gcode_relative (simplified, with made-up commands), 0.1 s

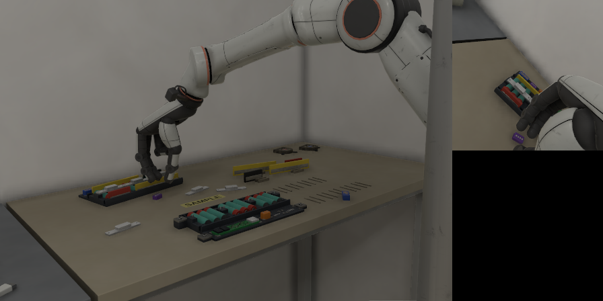R 532 591 868, -1 -1 -100, 46 89 -1, 22, tips 22 45 176, 34 88 178, 9 88 178, -14 57 94, -30 56 84. Base. Camera -518 355 1149, 98 7 -21, 7 -100 -3

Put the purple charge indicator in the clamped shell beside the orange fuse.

G91 G1 X5.0 Y4.6 Z-6.1 A0.0 B-0.1 C0.5 S21.6
